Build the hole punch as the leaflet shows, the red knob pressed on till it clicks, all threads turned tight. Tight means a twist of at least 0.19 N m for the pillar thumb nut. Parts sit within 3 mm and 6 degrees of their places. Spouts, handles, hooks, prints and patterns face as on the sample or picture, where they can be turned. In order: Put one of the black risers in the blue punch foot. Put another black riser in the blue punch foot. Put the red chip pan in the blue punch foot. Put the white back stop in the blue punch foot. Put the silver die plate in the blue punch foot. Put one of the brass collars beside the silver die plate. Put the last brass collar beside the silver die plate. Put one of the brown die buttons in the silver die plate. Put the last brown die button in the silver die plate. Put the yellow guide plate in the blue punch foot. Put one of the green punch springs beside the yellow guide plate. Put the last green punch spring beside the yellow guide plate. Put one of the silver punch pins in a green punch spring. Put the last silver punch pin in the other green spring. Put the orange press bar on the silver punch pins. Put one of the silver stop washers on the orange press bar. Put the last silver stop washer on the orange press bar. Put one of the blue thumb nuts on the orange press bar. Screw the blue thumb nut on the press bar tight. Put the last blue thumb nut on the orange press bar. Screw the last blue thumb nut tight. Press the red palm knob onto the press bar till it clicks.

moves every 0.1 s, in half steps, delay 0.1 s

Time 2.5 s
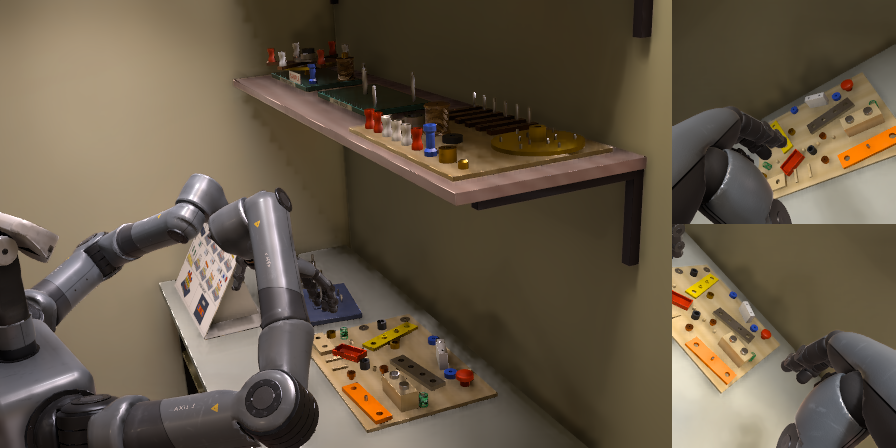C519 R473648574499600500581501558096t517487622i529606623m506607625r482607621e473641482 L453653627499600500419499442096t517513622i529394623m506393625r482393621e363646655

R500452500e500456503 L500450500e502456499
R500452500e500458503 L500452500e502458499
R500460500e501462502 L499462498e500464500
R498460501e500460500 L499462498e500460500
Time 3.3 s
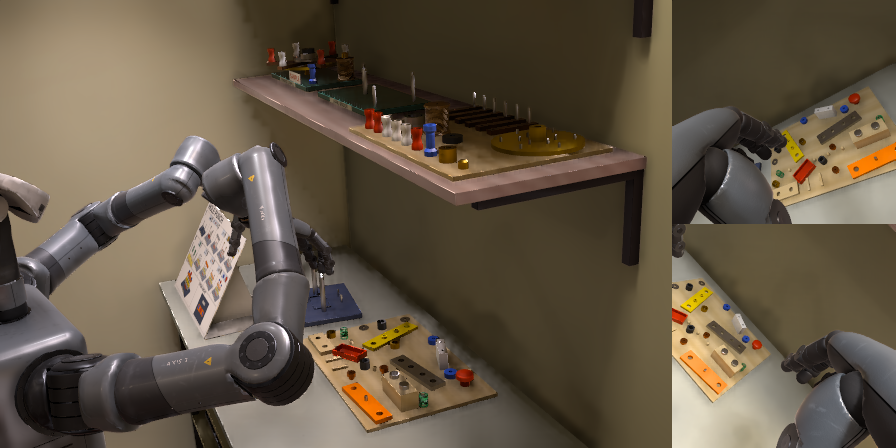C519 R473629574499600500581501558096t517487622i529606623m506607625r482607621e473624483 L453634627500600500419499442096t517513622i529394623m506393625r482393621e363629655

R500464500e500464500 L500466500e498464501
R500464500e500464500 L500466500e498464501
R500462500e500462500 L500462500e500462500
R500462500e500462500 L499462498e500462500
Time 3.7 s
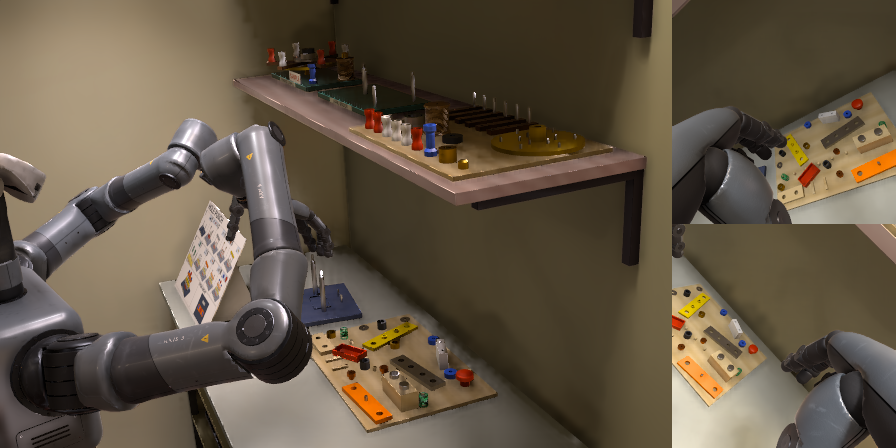C519 R473621574499600500581501558096t517487622i529606623m506607625r482607621e473615483 L453626628500600500419499442096t517513622i529394623m506393625r482393621e363620655

R500462500e500462500 L499462498e498462501
R499462498e500460500 L500460500e498462501
R499460498e499458498 L500458500e500458500
R500464500e499462498 L500464500e498462501
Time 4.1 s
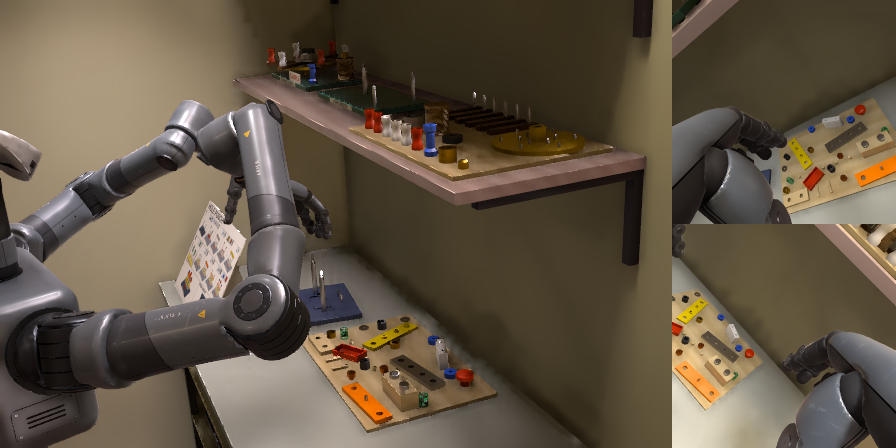C519 R473612574499600500581501558096t517487622i529606623m506607625r482607621e473607483 L453617627500600500419499442096t517513622i529394623m506393625r482393621e363612655

R500472500e500468497 L498472501e497468503
R500484500e500478497 L498484501e497480503
L500496500e498494501
hold
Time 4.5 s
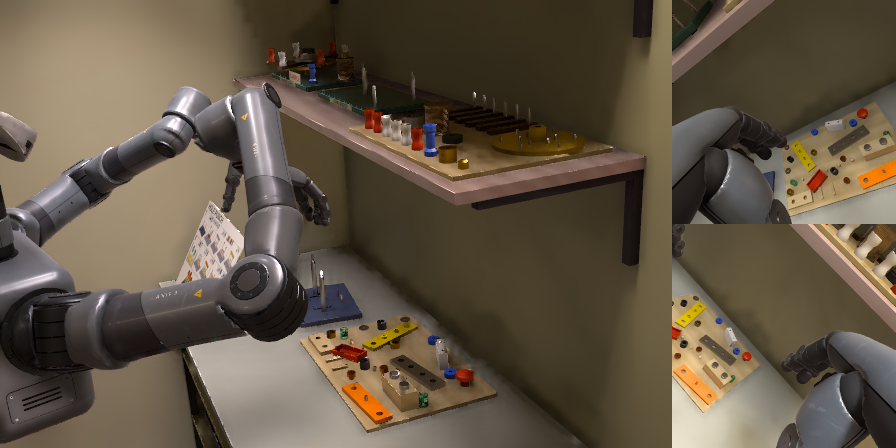C519 R473607574499600500581501558096t517487622i529606623m506607625r482607621e473599482 L453612627500600500419500442096t517513622i529394623m506393625r482393621e363605655

hold
hold
hold
B500500502
B500500508
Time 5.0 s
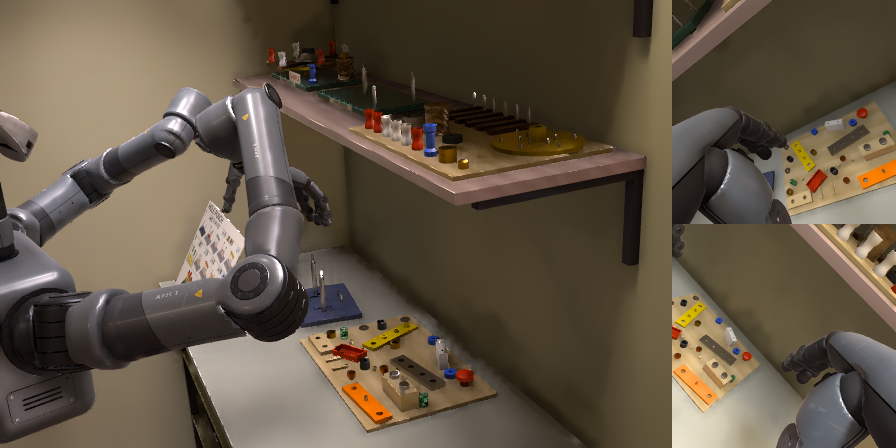C519 R473607574499600500581501558096t517487622i529606623m506607625r482607621e473599482 L453612627500600500419499442096t517513622i529394623m506393625r482393621e363605655

B499500517
B498500528
R495500504 L495498504 B498500537
R495498504 B497500545
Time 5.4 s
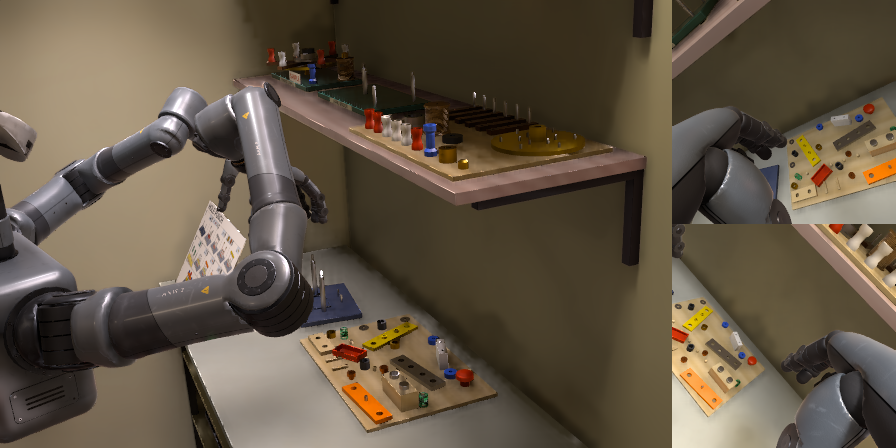C519 R471608579499600500578501562096t517487622i529606623m506607625r482607621e475599487 L449612631499600500421499438096t517513622i529394623m506393625r482393621e357605655

B497500552
R498500501 L498500501 B497500559
R498500501 B496500565
L498500501 B496500570
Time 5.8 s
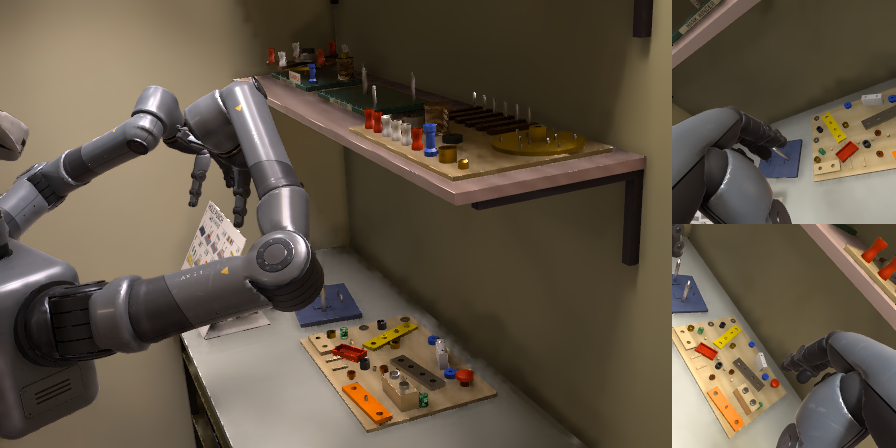C519 R460607596499600500568501573096t517487622i529606623m506607625r482607621e479599506 L430612644500600500432499427096t517513622i529394623m506393625r482393621e336605653

B496500574
R496498500500498500500 B495500578
B495500581
B495500581
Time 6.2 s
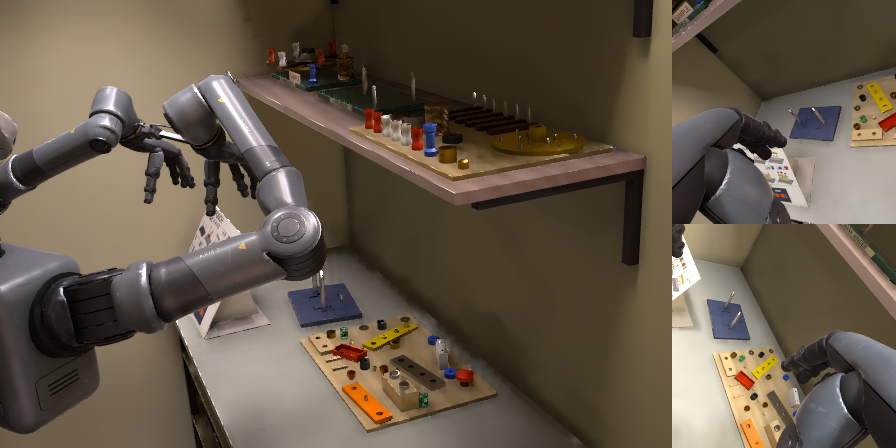C519 R441608617499600499549501587096t517487622i529606623m506607625r482607621e479599534 L401612658500600499450499413096t517513622i529394623m506393625r482393621e307605645

B495500580
B495500580
B496500577
B496500574
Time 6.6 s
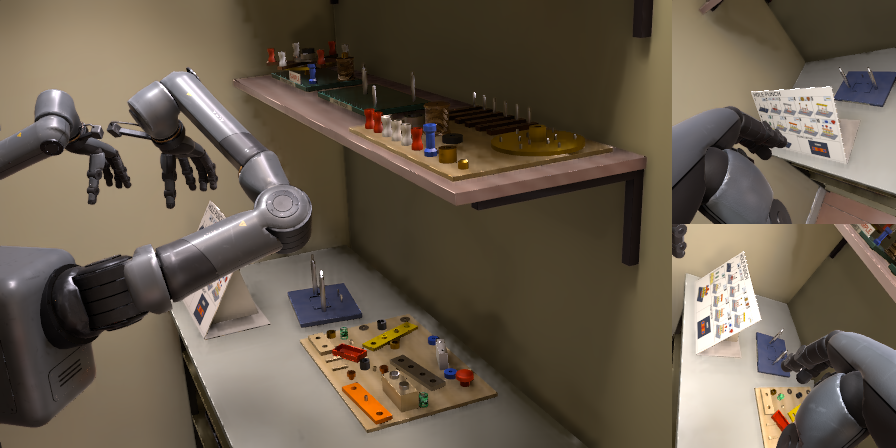C519 R415607634499600499526501596096t517487622i529606623m506607625r482607621e473600562 L367612664500600499473499404096t517513622i529394623m506393625r482393621e279605628

B496500568
B496500562
B496500556
R504500499 B497500549
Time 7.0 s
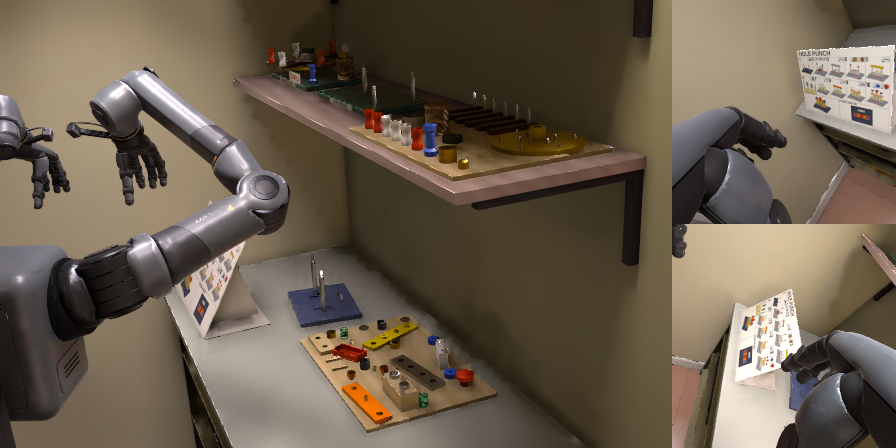C519 R390607644499600499505501600096t517487622i529606623m506607625r482607621e462599586 L336612662500600499494499400096t517513622i529394623m506393625r482393621e258605609

B498500541
L502500501 B498500532
L504500501 B498500523
R504500499500502500500 B499500514
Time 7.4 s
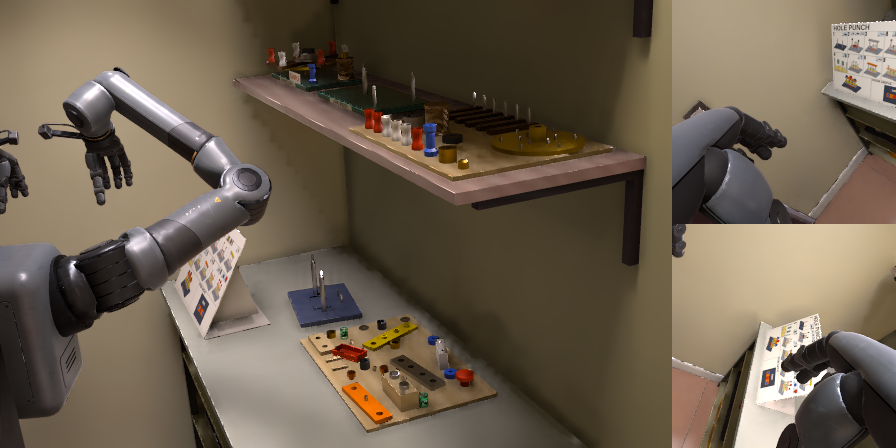C519 R374607647499600499492501600096t517487622i529606623m506607625r482607621e453600599 L318612658500600499507499400096t517513622i529394623m506393625r482393621e248605595

R505498498 L504498499
B506500502
B516500506
B526500512
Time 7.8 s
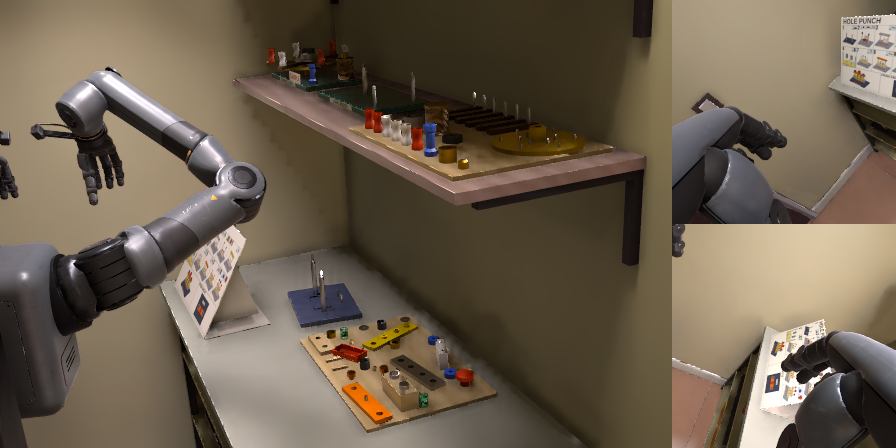C519 R371607647499600499490501600096t517487622i529606623m506607625r482607621e451599602 L315612657500600500510499400096t517513622i529394623m506393625r482393621e246605593

B536500517
B544501521
B550501524
B555501525
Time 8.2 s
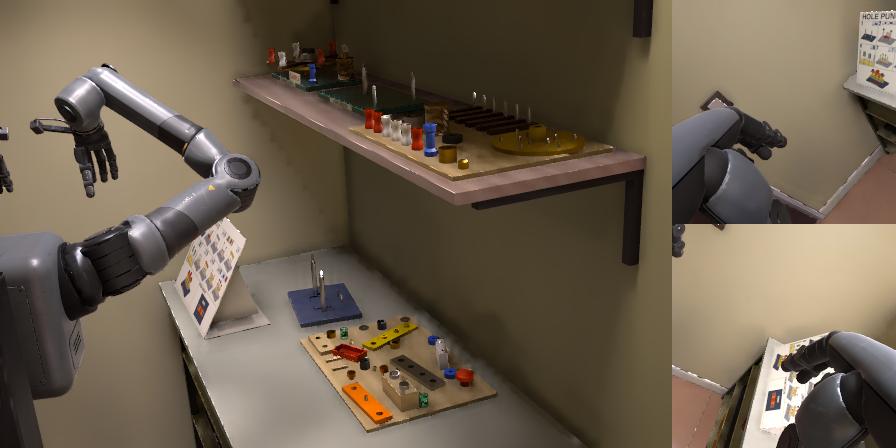C519 R363607663499600499485501599096t517487622i529606623m506607625r482607621e445599622 L307612670500600500515500401096t517513622i529394623m506393625r482393621e241605603

B560501527
R499500502 B561502529
B562502530
B559501527
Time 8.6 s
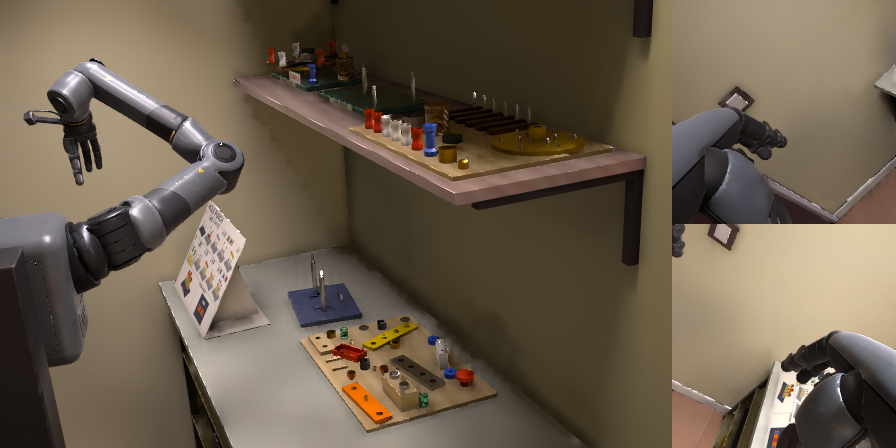C519 R347607690499600499477501597096t517487622i529606623m506607625r482607621e432599655 L291612692500600500523500403096t517513622i529394623m506393625r482393621e231605619

L496500498 B556501525
B551501524
B544501522
B535501517
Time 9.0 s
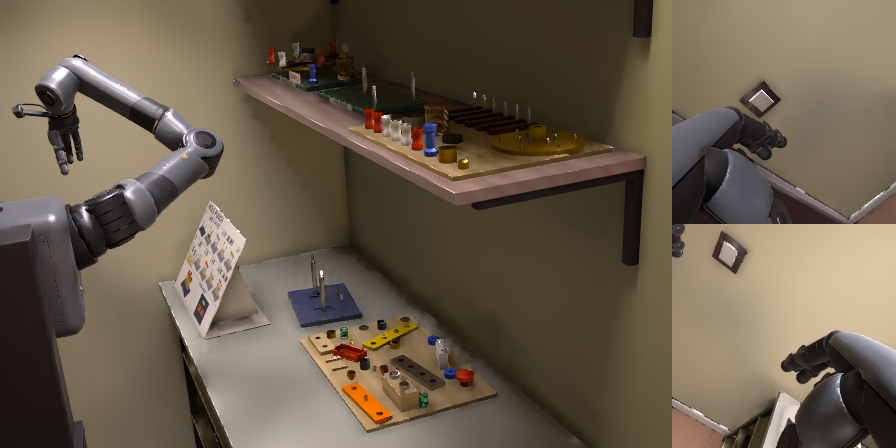C519 R330608715500600499469501595096t517487622i529606623m506607625r482607621e417599686 L273612712500600499531499405096t517513622i529394623m506393625r482393621e220605634

L503498495 B526501512
B517500507
hold
B502500495
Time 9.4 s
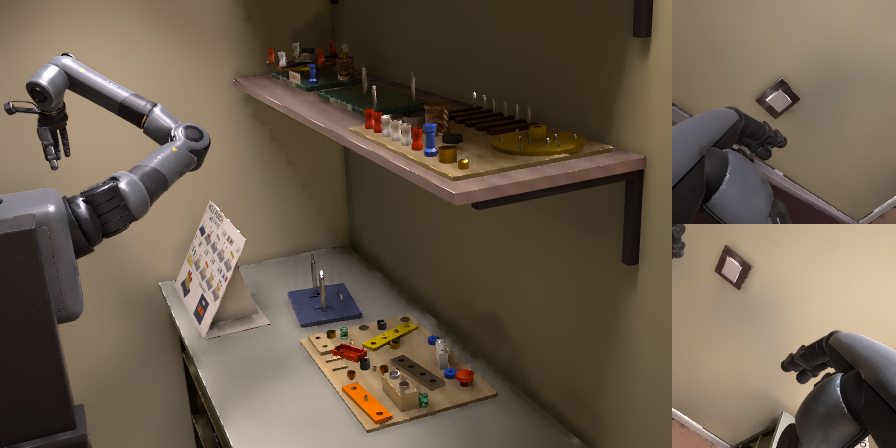C519 R320608726500600498465502594096t517487622i529606623m506607625r482607621e409599701 L264613721501600499535499406096t517513622i529394623m506393625r482393621e214605641

B505500485
B510500473
R502504508 B514500463
L501506513 B517499453
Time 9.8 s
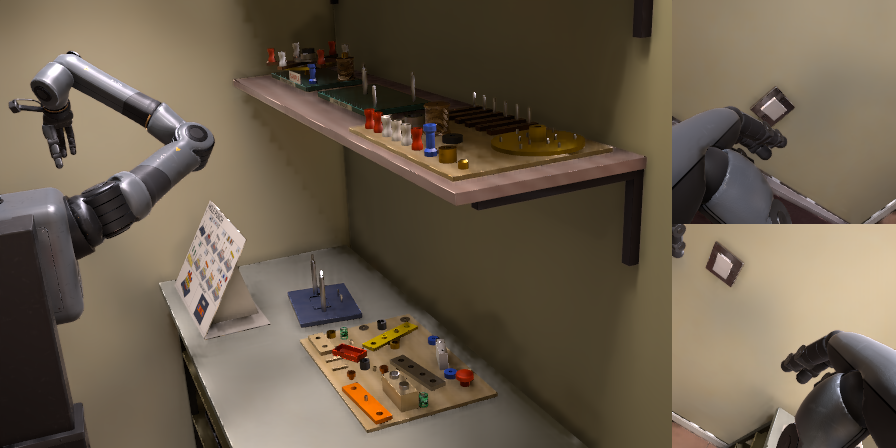C519 R325607726500600499469501595096t517487622i529606623m506607625r482607621e413599700 L269611724500600500531500405096t517513622i529394623m506393625r482393621e215605648

B520499444
B523499438
B525499433
R502498496 L501498498 B527498425
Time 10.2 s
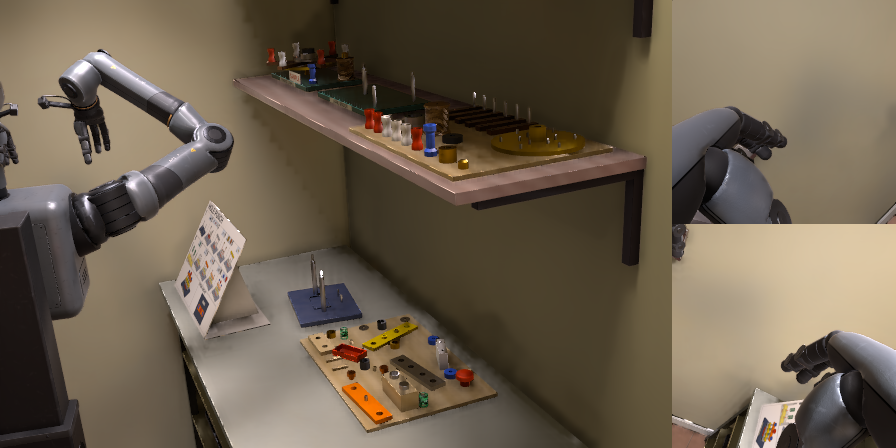C519 R343608736500600499484501599096t517487622i529606623m506607625r482607621e426599694 L287612743500600499515499401096t517513622i529394623m506393625r482393621e222605674

L501500503 B529498421
B530498420
R505502503 B530498421
B529498421
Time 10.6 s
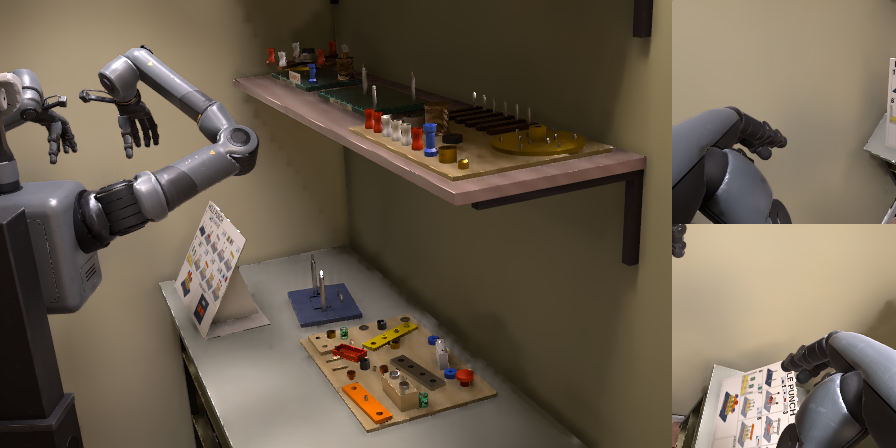C519 R372607742499600499508501600096t517487622i529606623m506607625r482607621e442599683 L319612761500600499492499400096t517513622i529394623m506393625r482393621e239605710

B528498423
B526498428
R498498496 B525498433
B522498441
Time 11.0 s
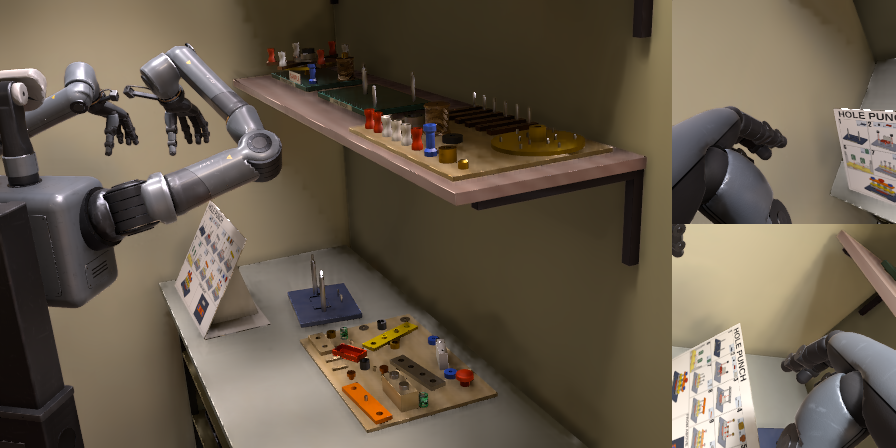C519 R401607741499600499531501595096t517487622i529606623m506607625r482607621e456599667 L354612772500600499469499405096t517513622i529394623m506393625r482393621e265605741

B520498449
B516499459
R496498499 L495498497 B512499469
L493498497 B508499479
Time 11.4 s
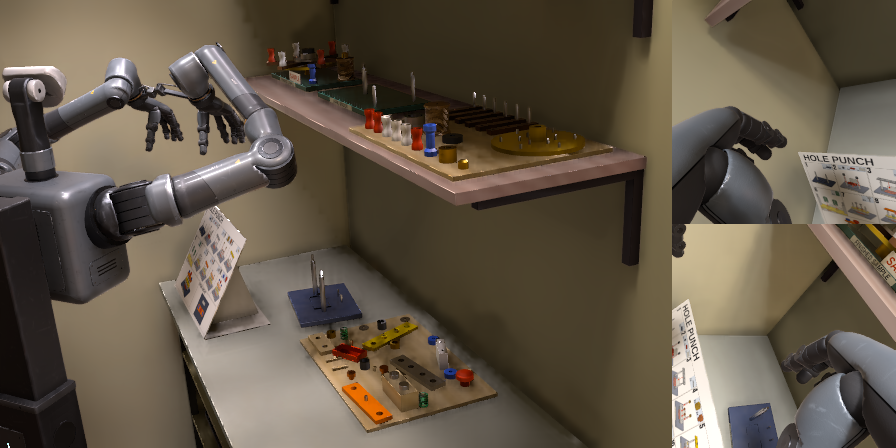C519 R421608736499600499546501589096t517487622i529606623m506607625r482607621e463599654 L380612775500600499454499411096t517513622i529394623m506393625r482393621e286605758

B505499489
R494498500 L494498500
hold
hold
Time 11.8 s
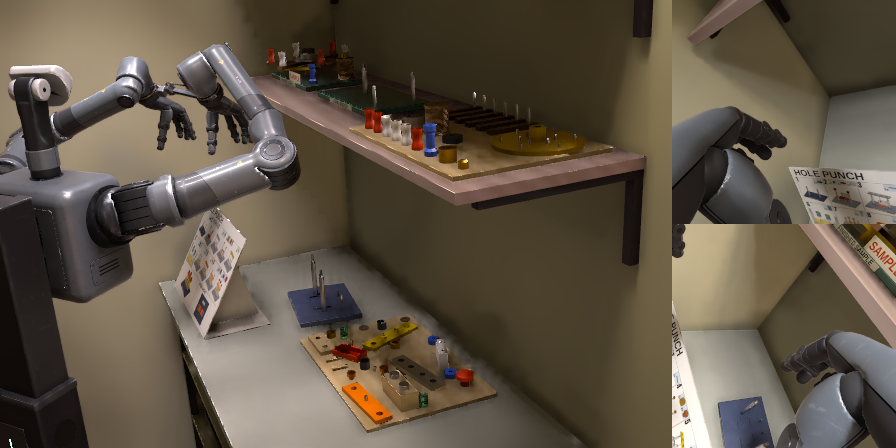C519 R426607735499600499549501587096t517487622i529606623m506607625r482607621e464599652 L386612775500600499451499413096t517513622i529394623m506393625r482393621e292605762

hold
hold
hold
hold
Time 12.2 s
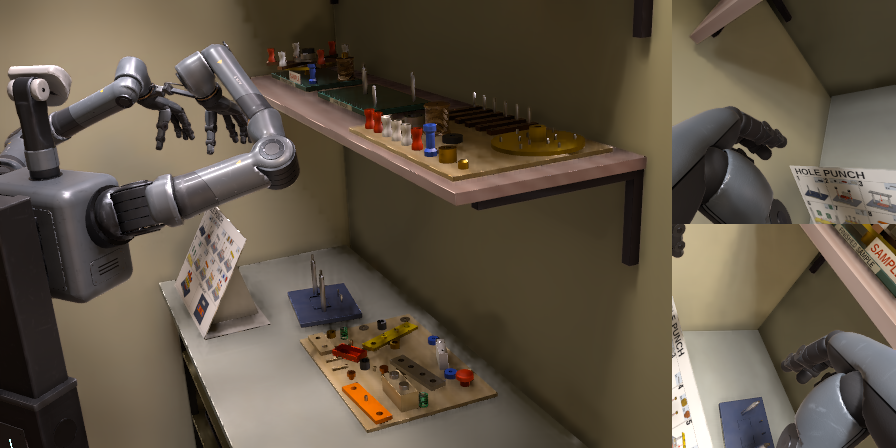C519 R425607735499600499549501587096t517487622i529606623m506607625r482607621e464599652 L385612775500600499451499413096t517513622i529394623m506393625r482393621e292605762

R500500500
hold
L500500500
E492502
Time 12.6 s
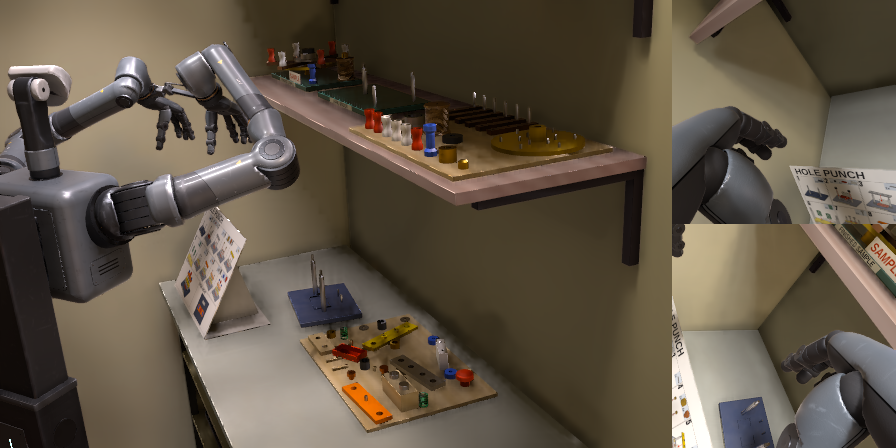C519 R425607735499600499549501587096t517487622i529606623m506607625r482607621e464599652 L385612775500600499451499413096t517513622i529394623m506393625r482393621e292605762

E470508
E438517
E406527
E381534
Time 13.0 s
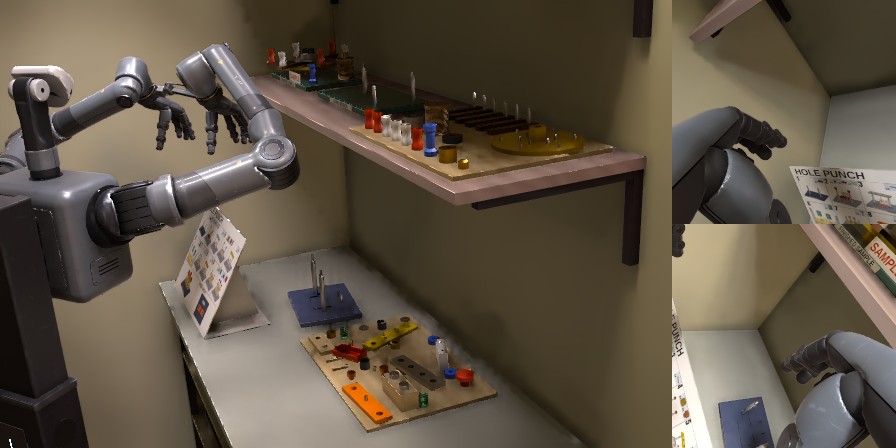C519 R425607735499600499549501587096t517487622i529606623m506607625r482607621e464599652 L385612775500600499451499413096t517513622i529394623m506393625r482393621e292605762

E369537
E373536
E390531
E421522
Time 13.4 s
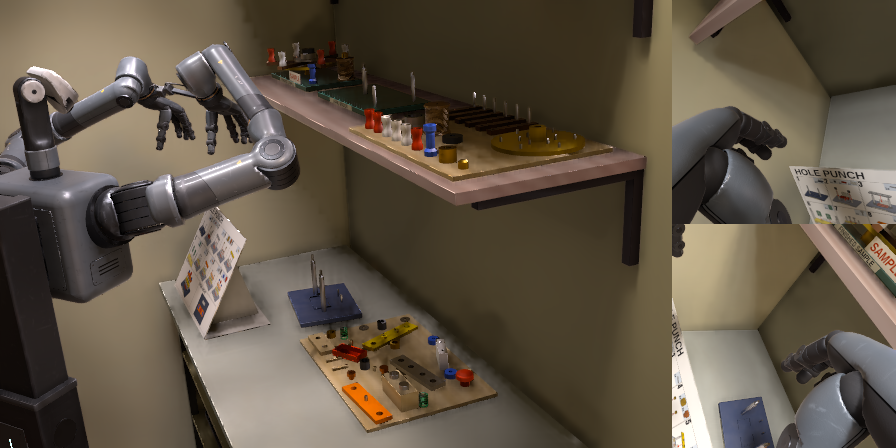C519 R425607735499600499549501587096t517487622i529606623m506607625r482607621e464599652 L385612775500600499451499413096t517513622i529394623m506393625r482393621e292605762

hold
hold
hold
hold
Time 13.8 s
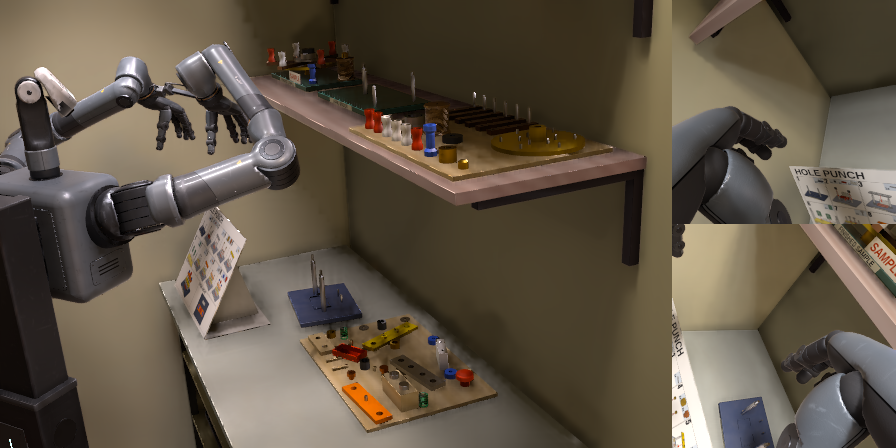C519 R425607735499600499549501587096t517487622i529606623m506607625r482607621e464599652 L385612775500600499451499413096t517513622i529394623m506393625r482393621e292605762

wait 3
R498500499
R496502500501500503500
R488506502501498509500
R478512502502496516500
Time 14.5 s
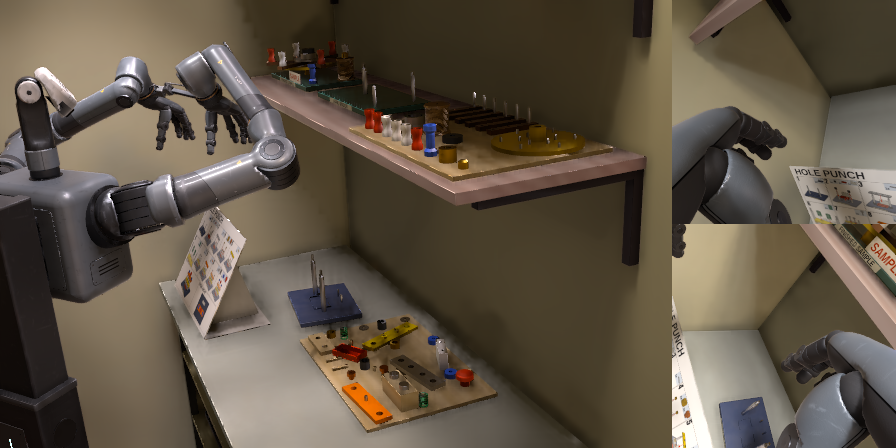C519 R425608735498600500549501587096t517487622i529606623m506607625r482607621e464600652 L385612775500600499451499413096t517513622i529394623m506393625r482393621e292605762

R468516505503494520500
R458520503503494529500
R448520501504494538500
R441516498504494545500e505534493
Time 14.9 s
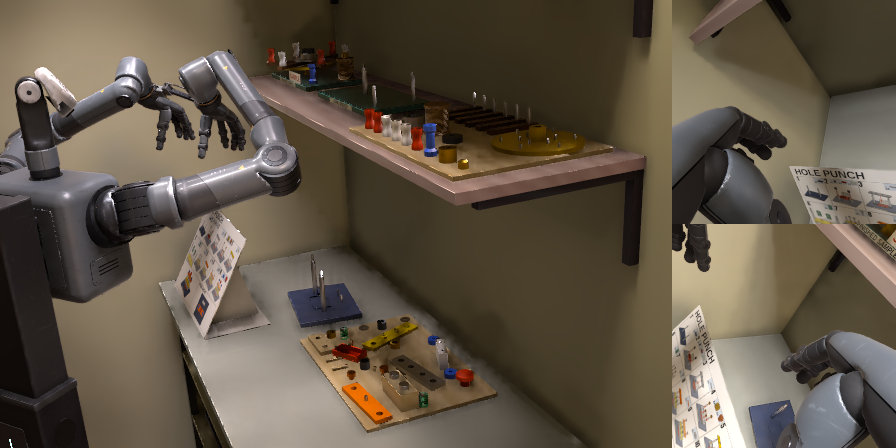C519 R417611736482598501545507589096t517487622i529606623m506607625r482607621e465604652 L385612775500600499451499413096t517513622i529394623m506393625r482393621e292605762

R435512496503496553500e505534487
R430504492501498563500e507544483
R427492488498500570500e506550485
R430478485495504578500e503558482
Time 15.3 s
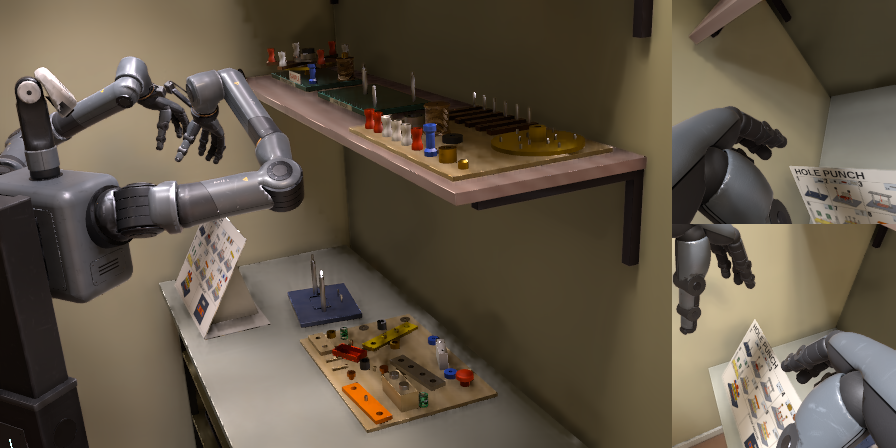C519 R402613735445583502537522590096t517487622i529606623m506607625r482607621e466612649 L385612775500600499451499413096t517513622i529394623m506393625r482393621e292605762

R442462484491506587500e501562475
R457446483489510594500e498562467
R477434482483514598500e496566462
R503422486478516605500e491566458
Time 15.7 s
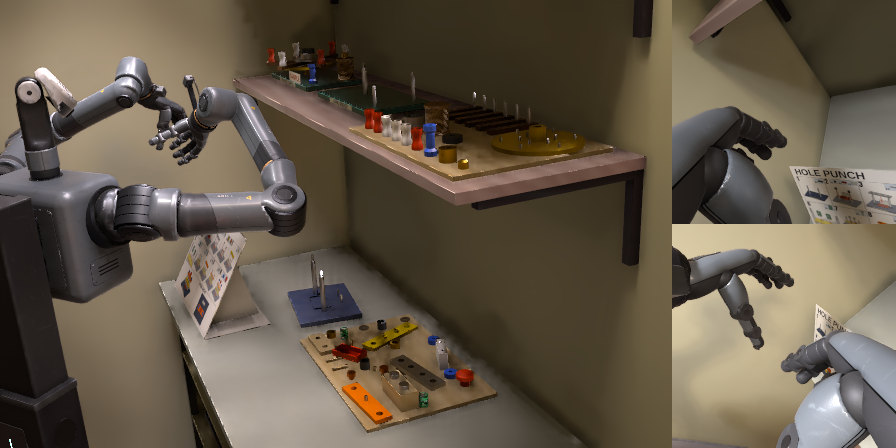C519 R387603732406534502519546587096t517487622i529606623m506607625r482607621e466625644 L385612775500600499451499413096t517513622i529394623m506393625r482393621e292605762

R535416492471518611500e488568450
R573418501466520618500e483564446
R612428510462522623500e479562440
R650448516458524628500e474560436
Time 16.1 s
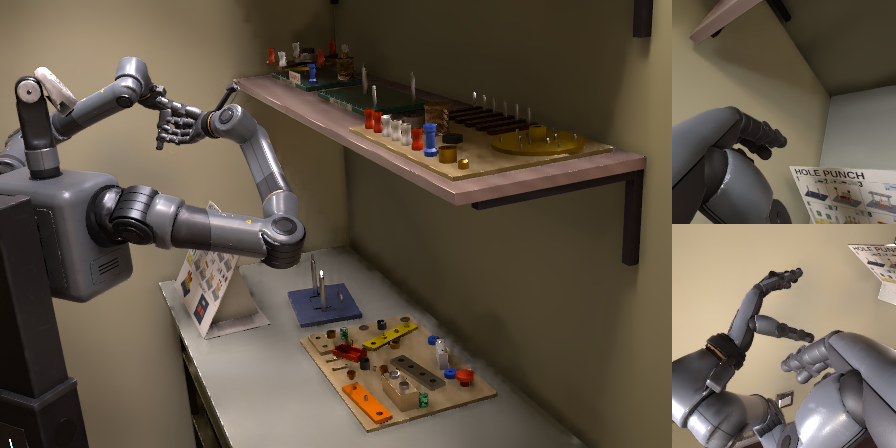C519 R395582731413455518482565574096t517487622i529606623m506607625r482607621e464639634 L385612775500600499451499413096t517513622i529394623m506393625r482393621e292605762

R687478518454524632500e470552430
R711520517453524634500e467546427
R721564508453526634500e463538425
R713608494454528632500e460532426
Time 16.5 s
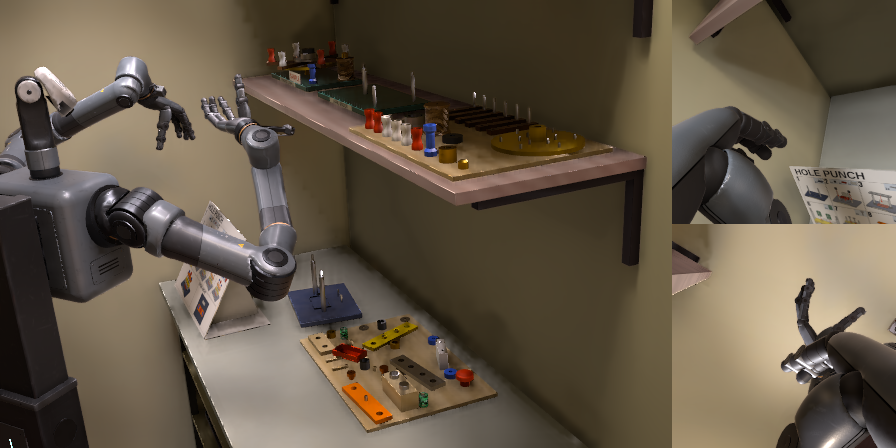C519 R437576736490416553435546560096t517487622i529606623m506607625r482607621e458649619 L385612775500600499451499413096t517513622i529394623m506393625r482393621e292605762

R696646478455530631500
R691694464453532634500t509492499e454520426
R523508507501498498500t532481503i500498501m500497500r500497500e501500503 B500500500
R539504533511486478500t535476502 B500500499
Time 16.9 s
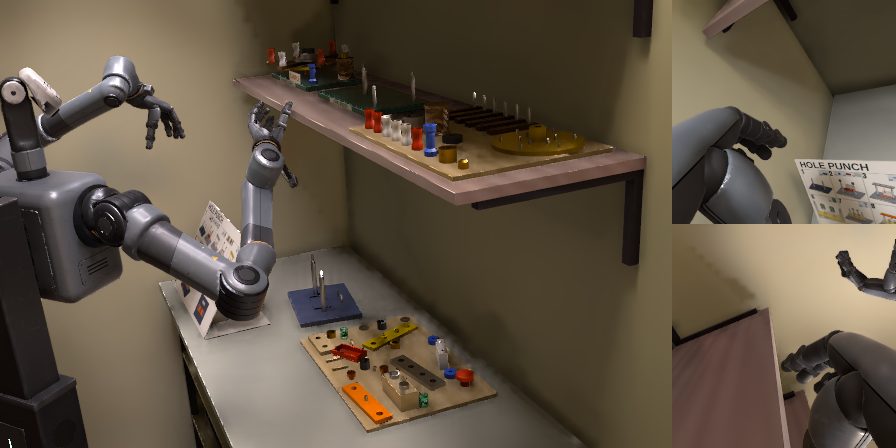C519 R463593730559456568427507568081t486508619i529606623m506607625r482607621e451652603 L376610774503600500451501413096t517513622i529394623m506393625r482393621e291605762

Rt537481501i500498501
R568520501t531492501
R561528487t532495502
R548524499 L507496494
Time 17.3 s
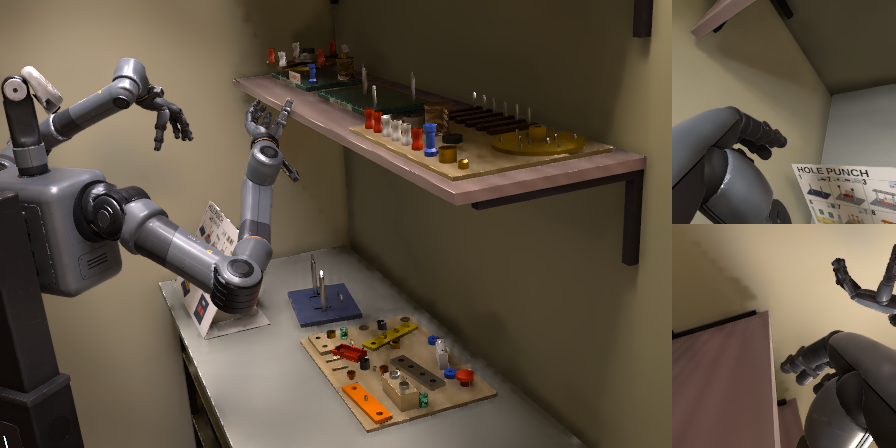C519 R462590734550445567427515567091t493496619i529604624m506604625r482604621e451652602 L384613776500600499451499413096t517513622i529394623m506393625r482393621e298604763

R534526518500492511500t533481499 L505508519
R521528534t530478498 L507514535
R512528529t529477497
R510526513t529484497 L516506509
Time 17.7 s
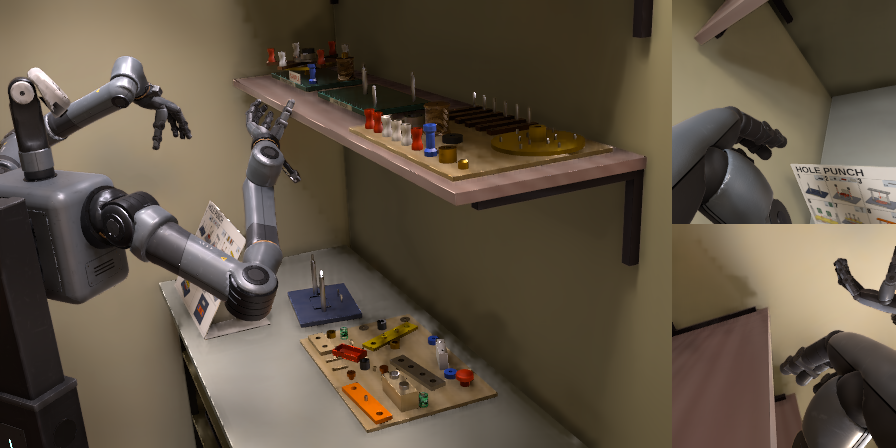C519 R462589731550445567427515567093t499494621i529603625m506604625r482604621e453651605 L383611774500600500451500413096t517513622i529394623m506393625r482393621e292605762

R503524503t527493499 L520502497
R492520503t525497500 L518502498
R480516507t525499501 L510504506
R470514510t523501502
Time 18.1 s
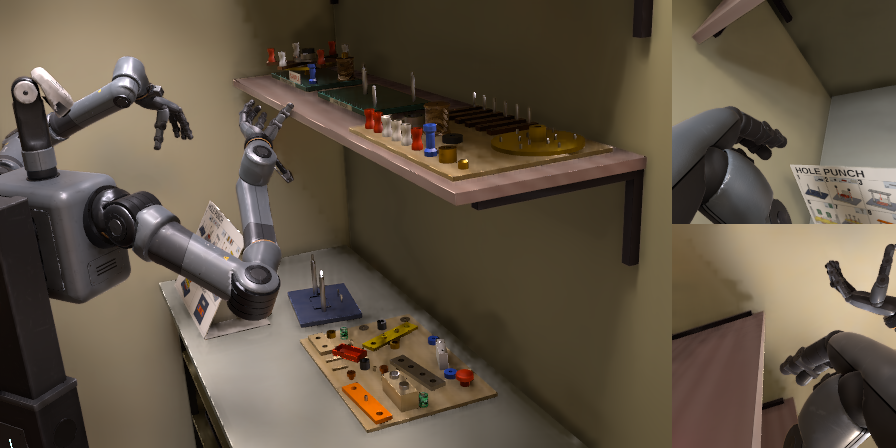C519 R458589731550447568426515566096t508482618i529603625m506604625r482604621e453651605 L384612774500600500451500413096t517513622i529394623m506393625r482393621e292605762

R467508506t520505503
R470498501t512507503
R469492496t499507503
R473492493t491505502
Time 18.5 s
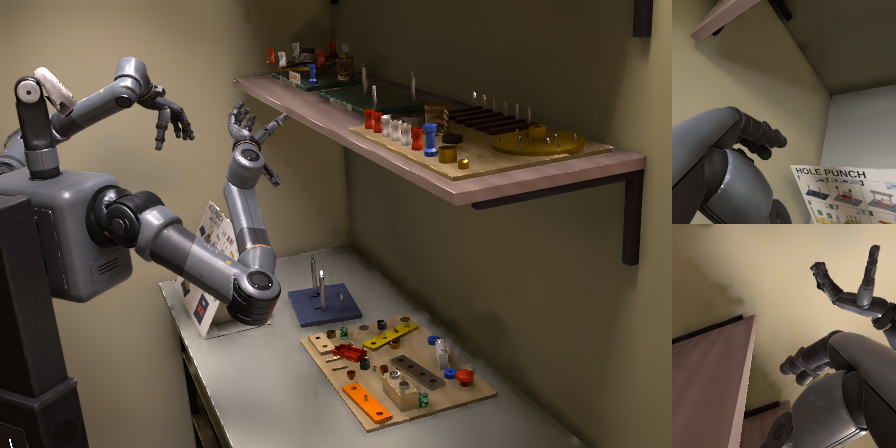C519 R451590732551448569425512565096t531485621i529603625m506604625r482604621e451655607 L385612776500600499451499413096t517513622i529394623m506393625r482393621e291605762

R481496493t489503502 L499498497
Rt490501501
R499500502 L502502501
hold
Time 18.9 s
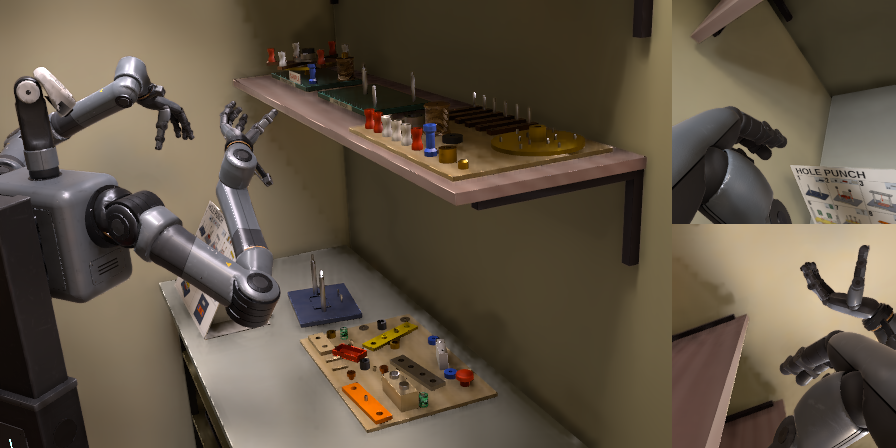C519 R447589731550447569424511564096t520490623i529603625m506604625r482604621e451656608 L385612775500600500451500413096t517513622i529394623m506393625r482393621e291605762

Rr500501500
R495510502t499497499i500504499m500503500r500503500
R489522506
R484548513499500504500
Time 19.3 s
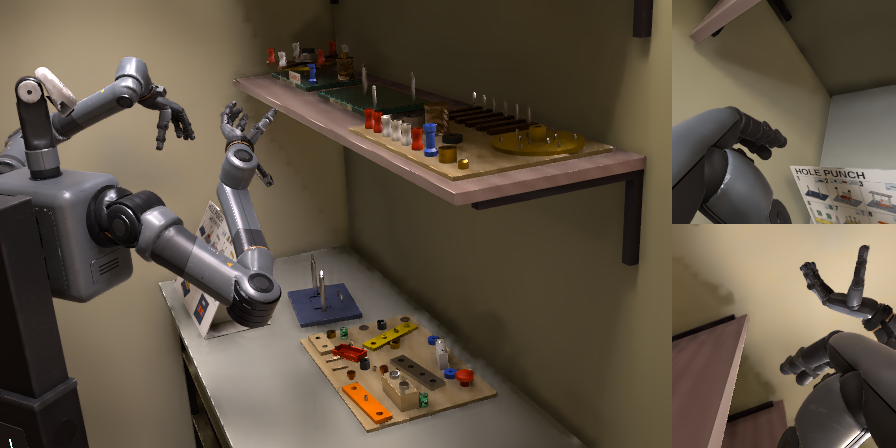C519 R447590732550447569424511564096t517489622i529603624m506605625r482605621e450657608 L385612775500600499451499413096t517513622i529394623m506393625r482393621e291605762

R483574521499502508500 L500500500
R492590520497504512500
R502596516496504520500
R525594503494508530500
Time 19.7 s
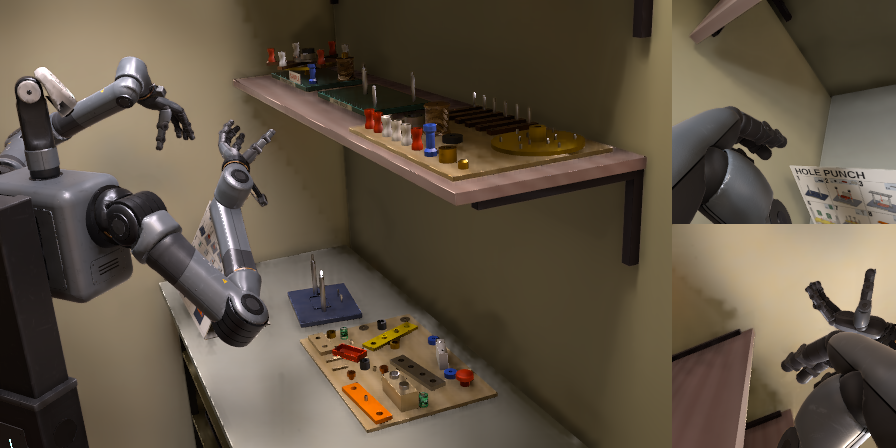C519 R444605735554451568425507565096t517487622i529606623m506607625r482607621e441669611 L385612775500600499451499413096t517513622i529394623m506393625r482393621e292605762

R547588491492510538500
R562580479490512541500
R568568471491514544500
R565558468493512540500
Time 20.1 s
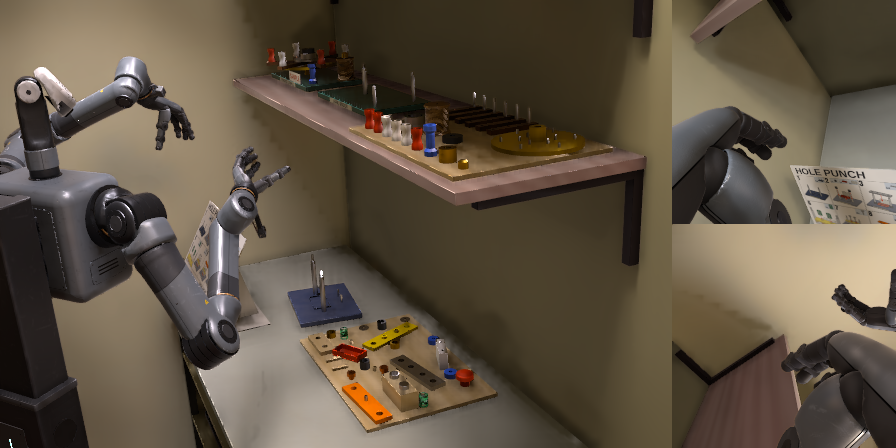C519 R453625734570471566430492571096t517487622i529606623m506607625r482607621e426678607 L385612775500600499451499413096t517513622i529394623m506393625r482393621e292605762

R554546468493510534500
R540532475492510525500
R524518484496506516500
R512510492
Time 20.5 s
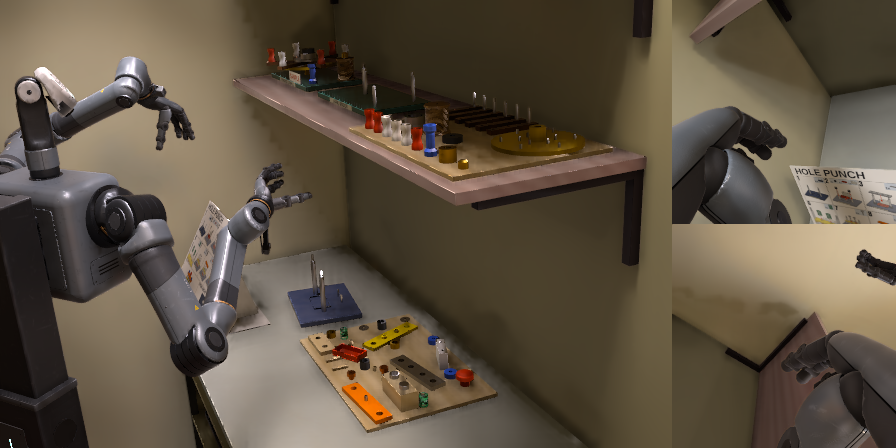C519 R466636727579495561440479577096t517487622i529606623m506607625r482607621e422678602 L385612775500600499451499413096t517513622i529394623m506393625r482393621e292605762

R503504499499502502500
hold
hold
hold
